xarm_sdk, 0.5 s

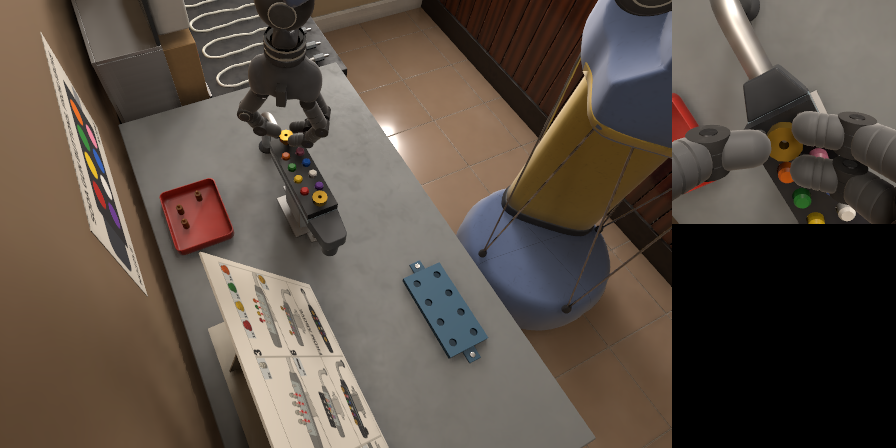R 509 -757 160, 0 -4 -100, -26 97 -3, 12, tips 0 -20 159, 15 14 160, -15 15 160. Base. Camera 992 -527 769, -49 -12 -86, -34 94 6
arm.set_servo_cartesian([509.2, -756.7, 159.8, -178.0, -0.6, -165.2])
arm.set_gripper_position(67)
arm.move_thumb(0.0, -19.9, 158.6)
arm.move_index(15.2, 14.1, 159.6)
arm.move_middle(-15.2, 15.3, 160.3)
base.move(0.0, 0.0, 0.0)

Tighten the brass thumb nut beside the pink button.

arm.set_servo_cartesian([509.6, -756.8, 159.1, -178.2, 1.4, -220.9])
arm.set_gripper_position(0)
arm.move_thumb(0.0, -12.3, 154.5)
arm.move_index(15.2, 7.7, 156.0)
arm.move_middle(-15.2, 8.0, 156.4)
base.move(0.0, -0.1, 0.0)
